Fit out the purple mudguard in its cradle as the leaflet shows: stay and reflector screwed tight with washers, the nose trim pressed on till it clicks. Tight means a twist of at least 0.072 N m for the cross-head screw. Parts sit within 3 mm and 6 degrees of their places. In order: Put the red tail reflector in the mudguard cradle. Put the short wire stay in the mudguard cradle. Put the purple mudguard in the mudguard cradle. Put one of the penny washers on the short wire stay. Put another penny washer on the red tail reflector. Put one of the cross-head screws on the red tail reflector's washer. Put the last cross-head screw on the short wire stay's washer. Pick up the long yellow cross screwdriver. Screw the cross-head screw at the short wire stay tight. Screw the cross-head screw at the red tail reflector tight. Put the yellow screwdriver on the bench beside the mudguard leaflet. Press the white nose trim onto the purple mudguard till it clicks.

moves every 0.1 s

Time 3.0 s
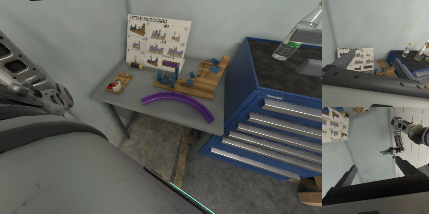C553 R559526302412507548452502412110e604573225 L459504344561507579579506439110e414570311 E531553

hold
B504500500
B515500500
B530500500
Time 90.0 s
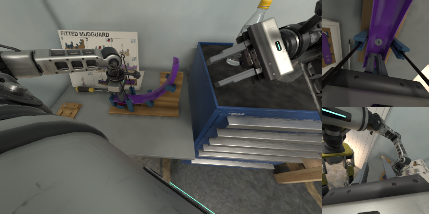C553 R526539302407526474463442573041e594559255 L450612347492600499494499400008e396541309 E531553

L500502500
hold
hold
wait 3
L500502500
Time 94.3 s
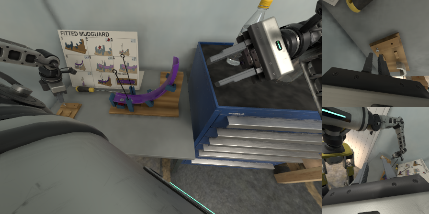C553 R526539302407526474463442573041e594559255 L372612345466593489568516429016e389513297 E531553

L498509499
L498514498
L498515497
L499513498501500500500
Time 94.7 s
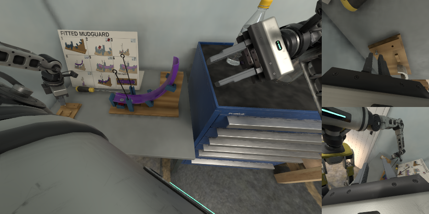C553 R526539302407526474463442573041e594559255 L371617344466593489568516429016e389516299 E531553

L499509500
hold
L500501500
hold
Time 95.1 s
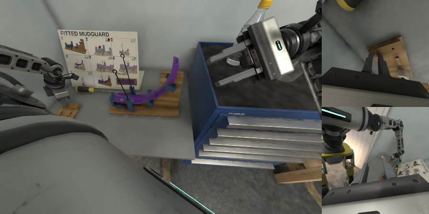C553 R526539302407526474463442573041e594559255 L371620344466593490568517429016e389517299 E531553

L500500500500500500484
hold
hold
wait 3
L500493500
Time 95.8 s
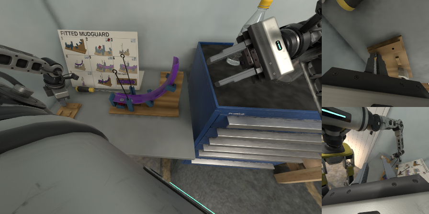C553 R526539302407526474463442573041e594559255 L371620344466593490568517429008e389517299 E531553

L501485500
L503474501
L506466501500499500500
L510460502501495499500e498480485
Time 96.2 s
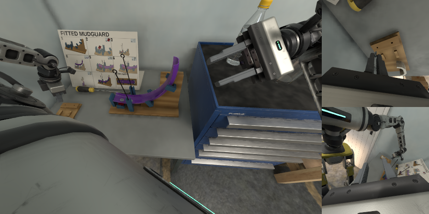C553 R526539302407526474463442573041e594559255 L372609344466593490569517429008e389510296 E531553

L516460502503491498500
L519474499505483497500
L520491497507476495500
L522500498508473494500
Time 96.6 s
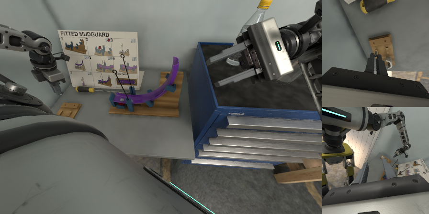C553 R526539302407526474463442573041e594559255 L380598344473596490585518450008e388504291 E531553

L525501498507473494500
L528501499506473494500
L529500500506472494500
L531500501505471494500
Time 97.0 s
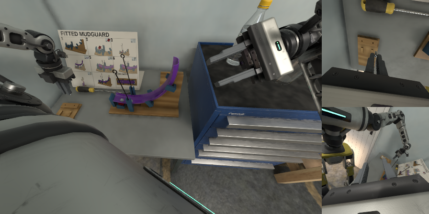C553 R526539302407526474463442573041e594559255 L392598344486599491599513491008e388503290 E531553

L533500501504471494500
L534501501503472493500
L534501501502472493500
L534500502501472493500
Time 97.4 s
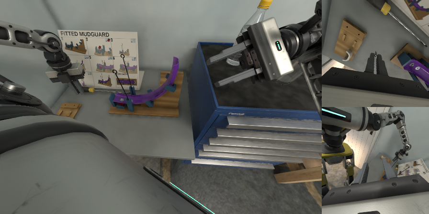C553 R526539302407526474463442573041e594559255 L407598344499600492594503534008e388504291 E531553

L535500502500472493500
L536500502498471493500
L537500502498471493500e499510505
L537499502497472494500
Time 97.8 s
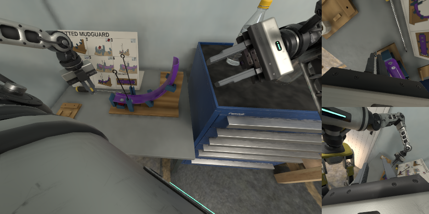C553 R526539302407526474463442573041e594559255 L423598345513599493570496571008e388507293 E531553

L537499502496472493500
L538500503495472493500
L538500503495472493500
L539501503495472493500
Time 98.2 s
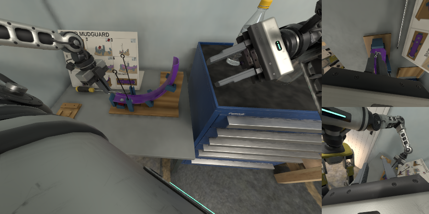C553 R526539302407526474463442573041e594559255 L440598346525597495534496594008e389512297 E531553

L540504503495474493500
L536514502496482495500
L530523500498491497500
L522521500
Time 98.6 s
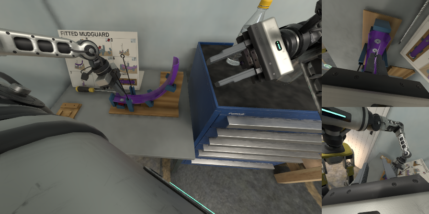C553 R526539302407526474463442573041e594559255 L455604347534594497507500600008e390522302 E531553

L514515499500499500500
L507507499
L502502500
hold
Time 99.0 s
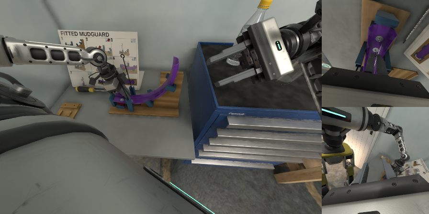C553 R526539302407526474463442573041e594559255 L459608347534594498506500600008e391527304 E531553

hold
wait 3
L503505499501500500500
L505509499
L504509499
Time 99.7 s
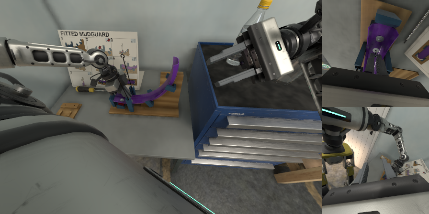C553 R526539302407526474463442573041e594559255 L460609347534594499506499600008e391529305 E531553

L501507499
L500506500
L500505500
L500503500
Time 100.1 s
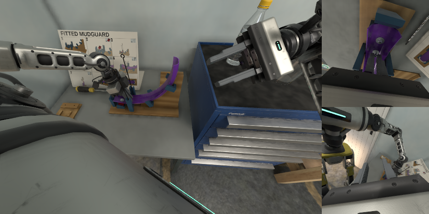C553 R526539302407526474463442573041e594559255 L461612347534594498506499600008e392531305 E531553

hold
hold
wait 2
L500502500
L500504500
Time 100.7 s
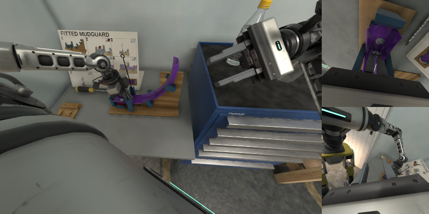C553 R526539302407526474463442573041e594559255 L461613347534594498506499600008e392531305 E531553

hold
L500501500501500499510
L500500500501500500508
hold
